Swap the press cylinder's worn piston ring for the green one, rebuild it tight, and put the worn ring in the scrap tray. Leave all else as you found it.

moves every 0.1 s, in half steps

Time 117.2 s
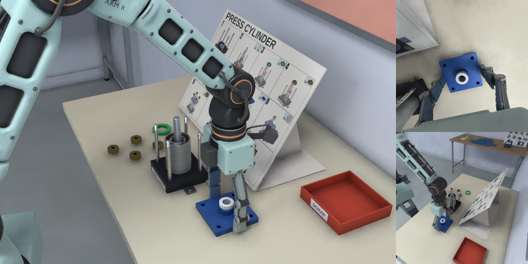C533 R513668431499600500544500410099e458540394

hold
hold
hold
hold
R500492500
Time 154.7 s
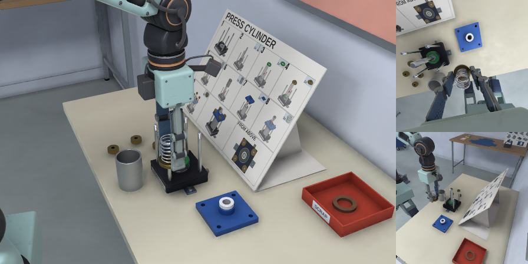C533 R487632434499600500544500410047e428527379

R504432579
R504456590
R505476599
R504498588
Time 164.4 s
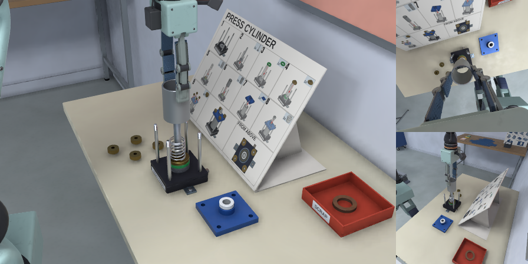C533 R488617463499600499544500410056e438532393

R499588501
R499582501
R500564500
R499544499
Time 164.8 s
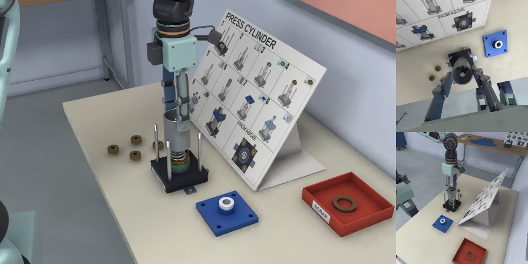C533 R487634463499600499544500410056e441534396

R500528500
R500514500
hold
hold
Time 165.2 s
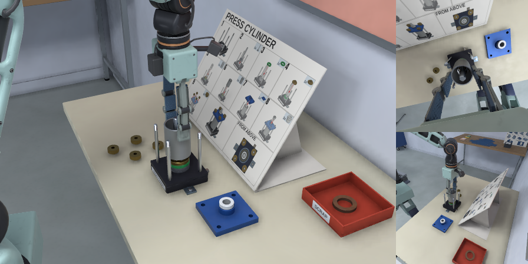C533 R487638463499600499544500410056e441534397

hold
R499510499
R500522497
R501528499
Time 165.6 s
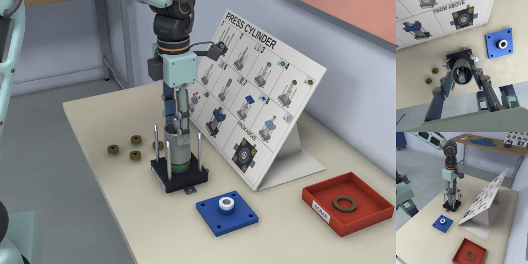C533 R487641463499600499544500410056e442534397

R500526500
R500520500
R500516500
hold
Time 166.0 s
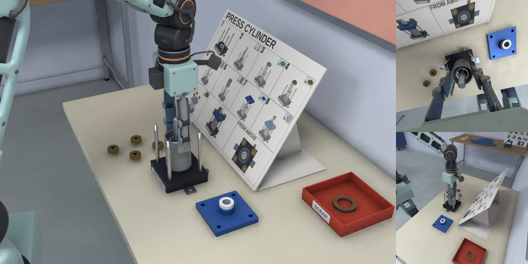C533 R487646463499600499544500410056e443535399

hold
hold
R500504500
R500508500499500501500
R500510500
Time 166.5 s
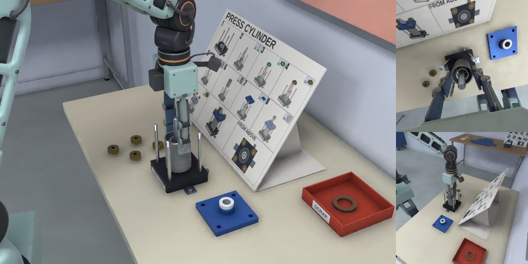C533 R487646463498600499544500410056e444536399

R500508500
R499510501
hold
hold
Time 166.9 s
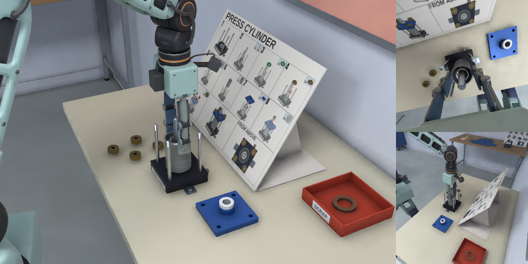C533 R487646463498600499544500410056e444536399

R500504503
R500500503500500500500
R501504501
R500506500
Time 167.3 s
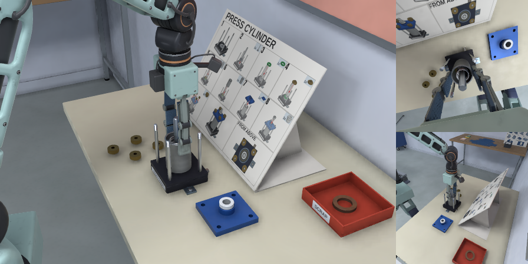C533 R487647463498600499544500410056e444536400

hold
hold
R500502500500500500516
hold
hold
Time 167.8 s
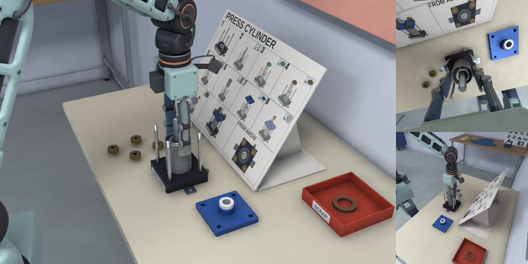C533 R487648463498600499544500410059e444536400

hold
R500498500
R500486500
R500468500
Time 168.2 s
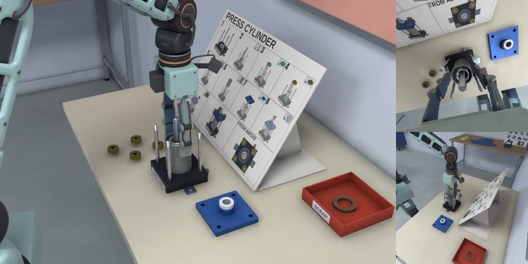C533 R487647463498600499544500410072e444536399

R500444500
R500430497
R501428496
R506438491
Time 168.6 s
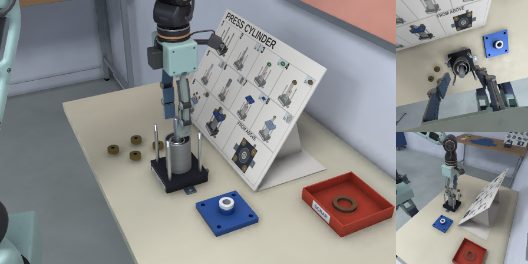C533 R487633463499600499544500410072e440533395

R521452476
R537464453
R551478435
R557496427
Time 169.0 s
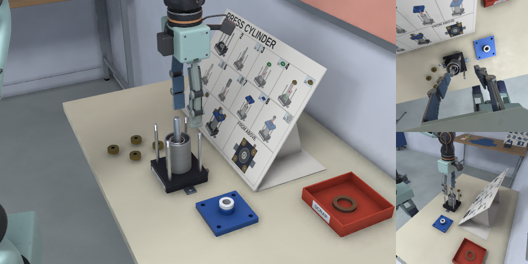C533 R495624454499600499544500410072e439532390

R558518425500500500500
R555534425500500500540
R550552434500500500540
R543568444499500499540
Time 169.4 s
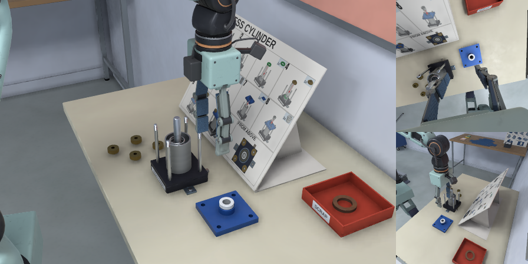C533 R507631438498600500544501410081e443532387

R535580456499500499536
R525584468e529514516
R515580481
R507568493
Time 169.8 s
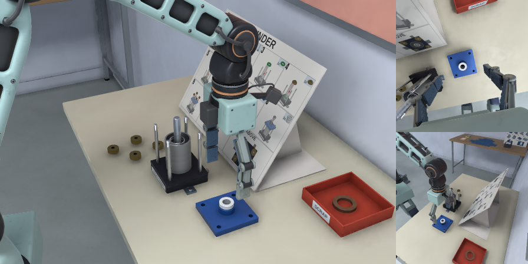C533 R513649431498600500544501410117e449535390

R504550496
R501532499
R500516500
R499506499501500499500
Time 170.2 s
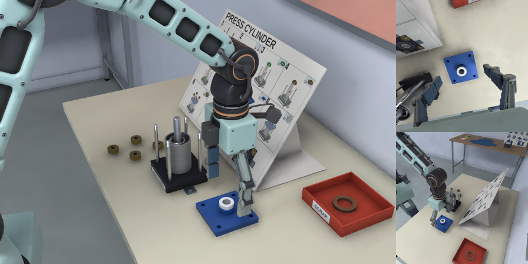C533 R513657430498600500544500410117e453537392

hold
R500498500
hold
hold
R499510501
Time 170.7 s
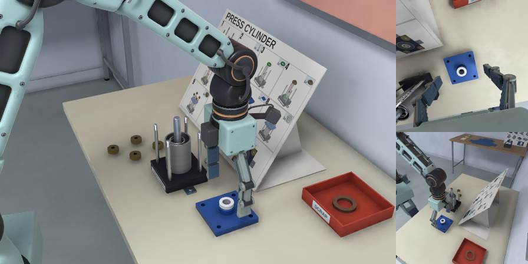C533 R513657430499600500544501410117e452537392

R500520503
R500522503
R499518501
R500526500
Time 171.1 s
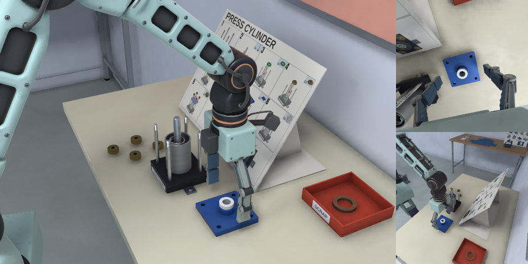C533 R513661431499600500544501410117e454538393

R500536500
R500534500
R500522500
R500510500
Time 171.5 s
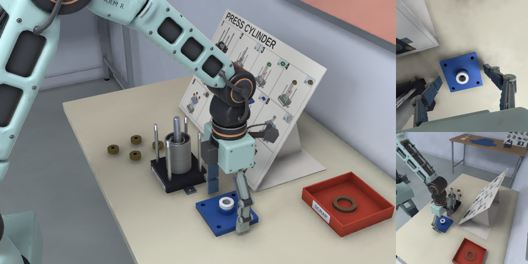C533 R513668431499600500544501410117e457540395

hold
hold
R500500500500500500460
R500500500500500500460
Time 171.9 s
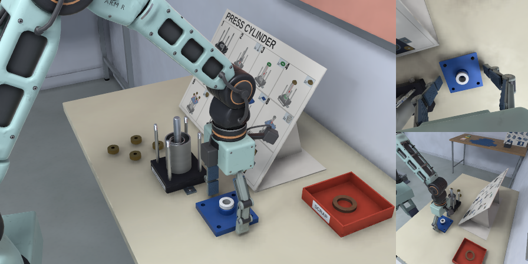C533 R513668431499600500544501410111e457540395

R500500500500500500460
R500500500500500500460
R500500500500500500460
R500500500500500500490
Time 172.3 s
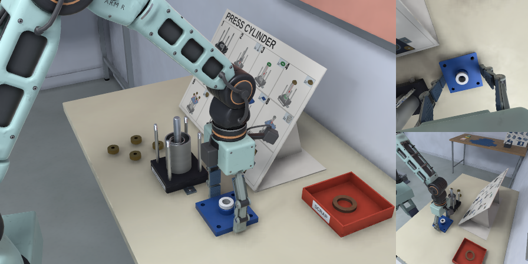C533 R513668431499600500544501410095e457540395

R500500500500500500490
R500500500500500500490
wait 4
R500486500
R500468500
